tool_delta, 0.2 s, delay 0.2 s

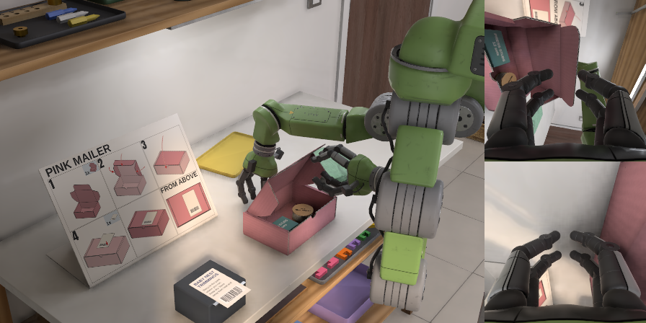R 30 964 1523, -17 99 -4, 76 10 -64, 14, tips 19 -15 147, 18 15 146, -18 15 147, -18 -15 146. L 191 776 1372, -76 15 63, -12 -99 10, 37, tips 18 26 146, 18 -27 146, -18 -27 146, -18 26 147. Base. Camera 993, 0 48 88, 100 0 0

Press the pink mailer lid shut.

R500500500500500500501i500501501m500501500r500500500 L503515504508500499499t500500500i500500500m500500500 B500500500
